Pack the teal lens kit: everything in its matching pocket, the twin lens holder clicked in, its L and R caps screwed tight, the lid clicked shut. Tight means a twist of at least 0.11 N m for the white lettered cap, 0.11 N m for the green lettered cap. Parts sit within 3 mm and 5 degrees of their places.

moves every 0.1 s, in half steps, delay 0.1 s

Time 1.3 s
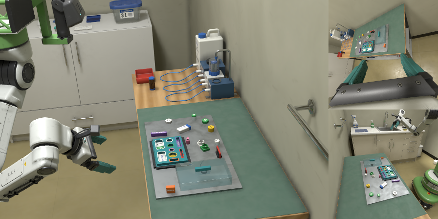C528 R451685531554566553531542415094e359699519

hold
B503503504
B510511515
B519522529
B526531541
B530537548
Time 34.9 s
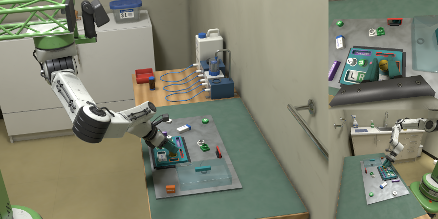C528 R498753638563573526538500408028e438671552

R500514500e481530497
R500508500
hold
hold
R498500499500500500505
hold
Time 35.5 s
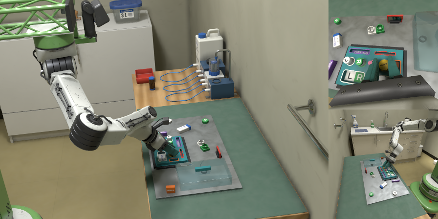C528 R498756638563573526538500408028e435676552

hold
hold
hold
hold
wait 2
R499478502e493496496
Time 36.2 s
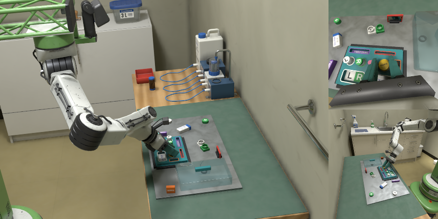C528 R498756638563573526538500408033e435676552

R500458496500502500497e481492490
R498450470499508502500e467474480
R495456436499516502500e452458475
R492472412499520502500e438452472
R490488400498520504500e430456474
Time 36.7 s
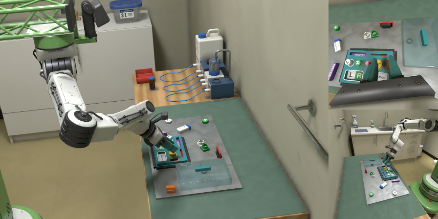C528 R497746626564574520529500404030e425669547

R491498393498522504500e432456478
R491500393500522504500
R490500395500522504500
R490500395499520502500e447460490
R490504400499520502500
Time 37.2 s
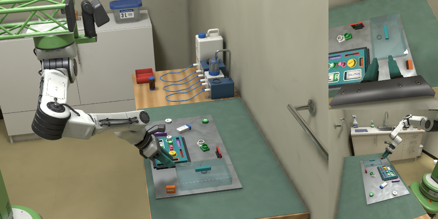C528 R495746601564576508512500401030e411660543

R492510408500520504500
R493518431501516503500
R497522455499510502500
R498516478499506502500
hold
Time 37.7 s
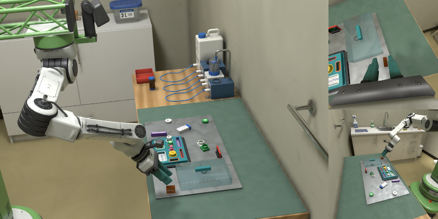C528 R493750582563578499498500400030e402656543

hold
hold
R511518501
R521536500e524530501
R516538499e518530500
R506530501e508528502
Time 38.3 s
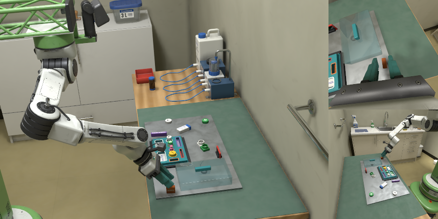C528 R496755582563578499498500400030e405661543

R500516500e498514499
R500506500e500506500
hold
R500498500500500500482
R500498500
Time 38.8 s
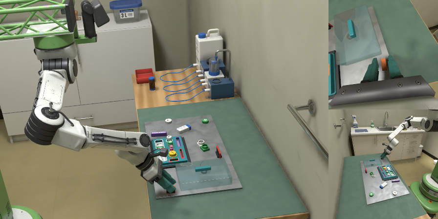C528 R496758582563578499498500400030e405663543

hold
hold
hold
hold
hold
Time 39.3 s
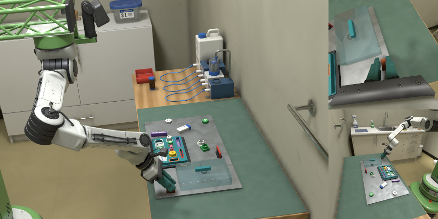C528 R496758583563578499498500400013e405663543

R500500500500500500497
hold
hold
R500480500
R500460500
R500452500
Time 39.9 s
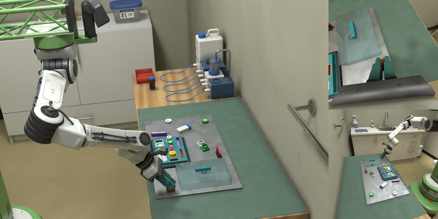C528 R496754582563578498498500400012e405660543

R500454504e504454500
R502454526500496500500e512464502
R505458555500494500500e521480502
R504476582500492500500e532514503
R507484594501492498500e546530504
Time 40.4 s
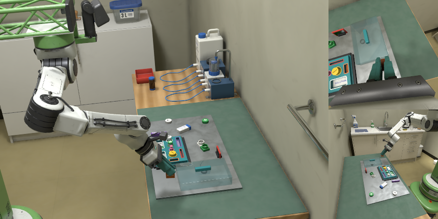C528 R497743593563578501501500400012e409654543

R508498601500492500500
R509498599500492500500
R508502601500492500500e571552519
R507506599500492500500e575552526
R507520585500492500500e564554525
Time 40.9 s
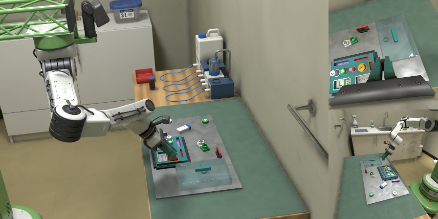C528 R499744619562578505509500400012e426667547

R504534565500492500500e550554526
R503540538e528546519
R502536513e506534510
R500522500e496518503
R498508499e497506501
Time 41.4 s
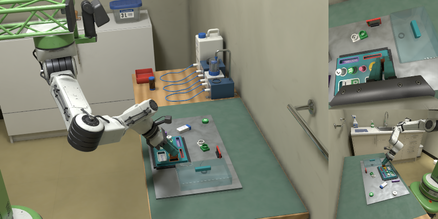C528 R500752628562578508512500401012e432677551

hold
hold
R500508500
R501516498
R500518500
R500514500
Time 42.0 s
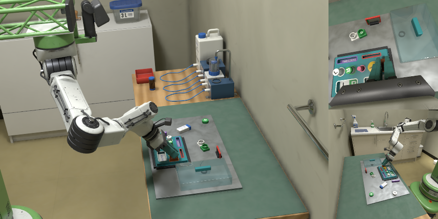C528 R500755628562578507512500401012e432679552

R500508500
hold
hold
R500500500500500500505
hold
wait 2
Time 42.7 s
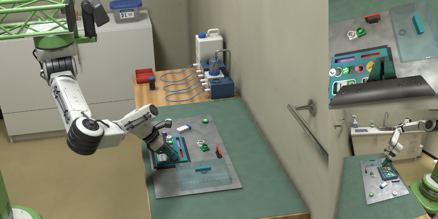C528 R500756628562578508512500401016e432680552

R500500500
hold
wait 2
R500480500
R504460502500500500540e507472495
R528452508501500498540e528464503
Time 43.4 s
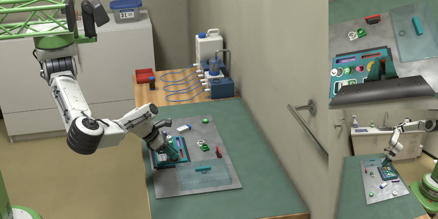C528 R500752628562578508512500401017e432678551

R558458515499500497540
R585472520500498496540
R597488522500498496540e563492531
R603496523500498496540e566494537
R602498525500498496536e564496541
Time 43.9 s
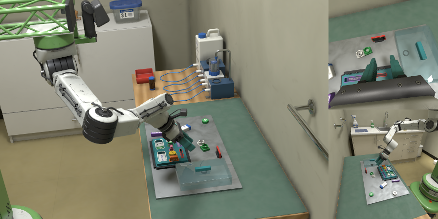C528 R521746633565576508513500401048e448673558

R599502523502498496500e557502542
R591508521502498496500e549508540
R567516515500500496500e535516532
R542522511500500496500e522518523
R520516506e510512512
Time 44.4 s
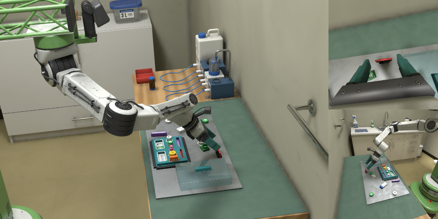C528 R542749637567574509514500401075e459675568

Re503504504
hold
hold
R511516501
R519534503500502500500
R514540503
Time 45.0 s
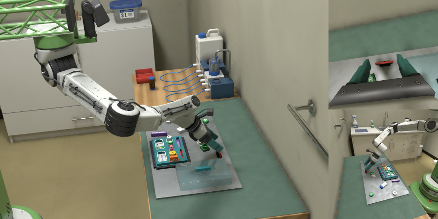C528 R544752638567574510514500401075e461678570

R504530500
R500516500
hold
hold
R500498500500500500483
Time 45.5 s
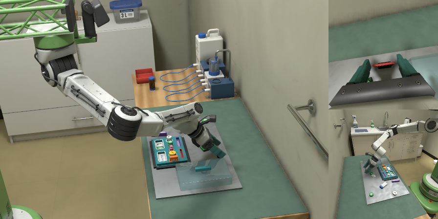C528 R545758638567574509514500401075e461682571

hold
hold
hold
hold
hold
hold
R500500500500500500497
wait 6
R500478500
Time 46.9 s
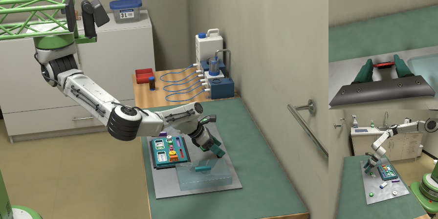C528 R545758638567574509514500401059e461682571

R500458500
R500448500
R493452501e502464492
R469454499
R439460500
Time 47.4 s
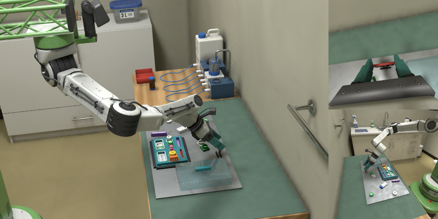C528 R544747638567574509514500401059e460674568

R414476500
R402488502500502500500e459504467
R397498502e457512470
R399504503e456518472
R409518502e458528480
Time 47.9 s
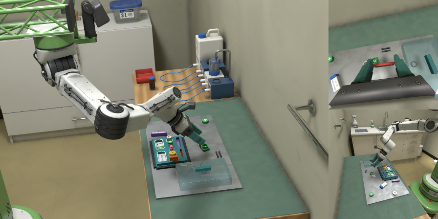C528 R520743638567573509513500401059e449676559

R425534501e465534489
R457542500e479534498
R484542501e491528504
R498528499
hold
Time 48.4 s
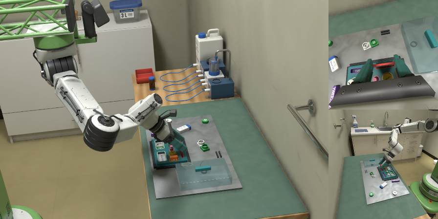C528 R508752639567574509513500401059e443683558

hold
hold
R500506500
R500514500500502500500
R500518500
R500516500
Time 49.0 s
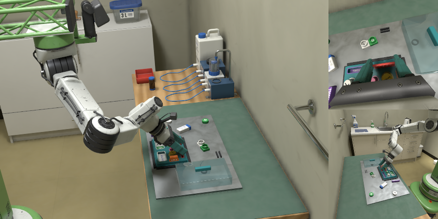C528 R508754639567574508512500401059e443685559

hold
hold
hold
R500500500500500500505
hold
hold
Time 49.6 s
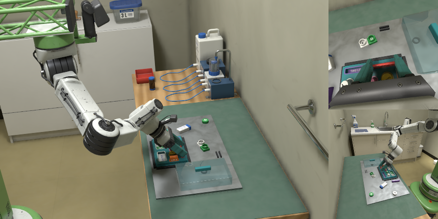C528 R508756639567574508512500401062e443686559

hold
hold
hold
R499478502
R495458504500500500466
R483450523498502504500e524478506
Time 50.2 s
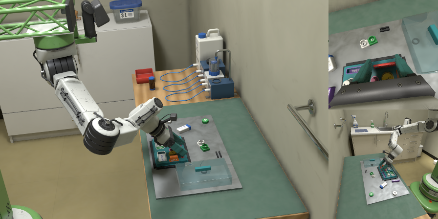C528 R507752639567574508512500401064e443684558

R470458548498504508500e544494523
R459474569499504511500e557518546
R452488579499506511500e561538559
R449496584500506509500e561548573
R447500583500506509500e559550581
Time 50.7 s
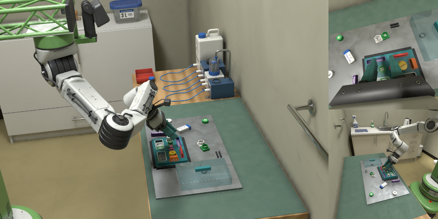C528 R498745654562578505508500400031e454686567

R447502583499506511500e562544589
R448502581499506511500e574514600
R452506579499506511500e578490605
R455512571500504509500e570480603
R468520553501504507500e550482581
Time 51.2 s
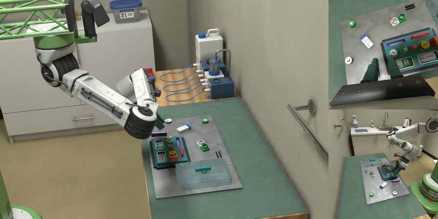C528 R484747677554584501503500400030e475692596

R480524533499502506500e531484553
R490516515500502504500e514490525
Re505494507
R500500500
hold
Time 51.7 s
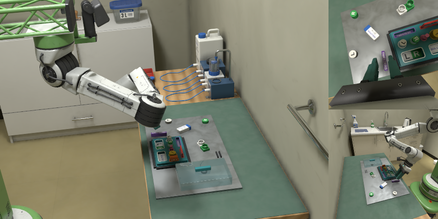C528 R481751682551586501501500400030e479690604

R503502499
R512518499
R521536500
R516540499500498500500
R505532498
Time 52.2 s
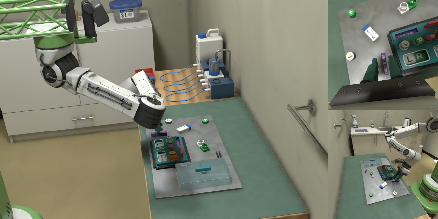C528 R484757681551586501502500400030e478691603

R500518500
hold
hold
R500498500500500500480
hold
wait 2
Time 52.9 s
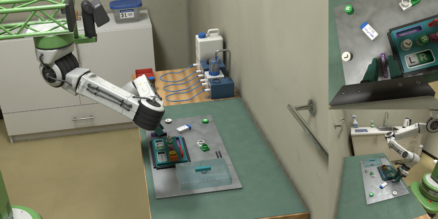C528 R484759681551586501502500400027e478692603

hold
hold
R500500500500500500497
hold
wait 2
R500480500
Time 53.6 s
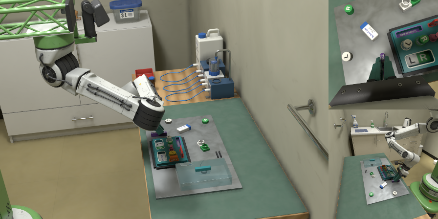C528 R484759681551586501502500400011e478692603

R500458500
R498448499
R501450498500496500500
R509460496500476500500
R517470489500454500500
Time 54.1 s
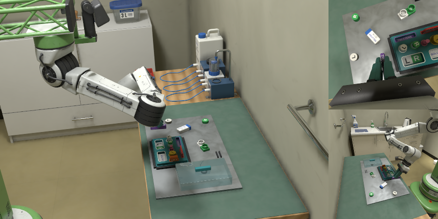C528 R485747681551586505509500400011e479685600

R523482478500438500500
R526490476500434500500e471412410
R529494475500432500500e467408421
R529496475500432500500e470400437
R526498473502432501500e476394460
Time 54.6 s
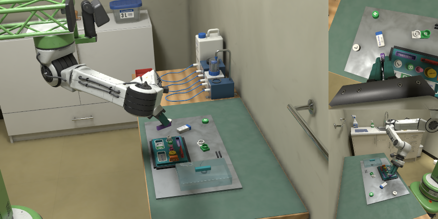C528 R491745676542586529558499418011e474668583

R525500475502434501500
R522500480502450501500
R516498486502468501500
R507500490500476500500
R506500492500476500500
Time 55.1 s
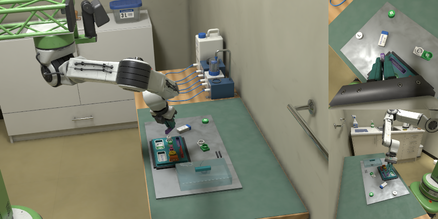C528 R496745671525586545587500452011e471644580

R507500490500478500500
R512500490500478500500e501484507
R513502489500474500500e479544455
R513504484500468500500e462594426
R510504485502464501500e457610427
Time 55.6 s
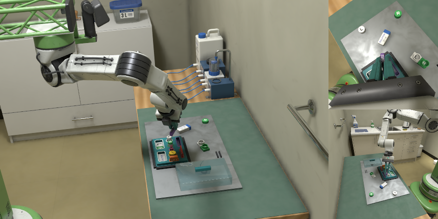C528 R499745667513586549597500475011e469645577

R512504486503462499500e461606445
R513510484501454498500e471602469
R511518483500450500500e485586490
R507532488500466500500
R503540495
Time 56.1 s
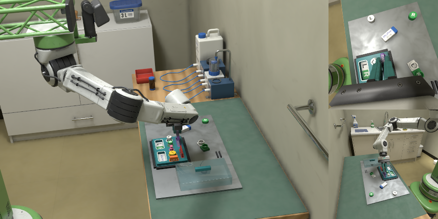C528 R502750663494586551599501511011e463668570

R500528500
hold
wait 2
R500500500
R500502500
R500508500
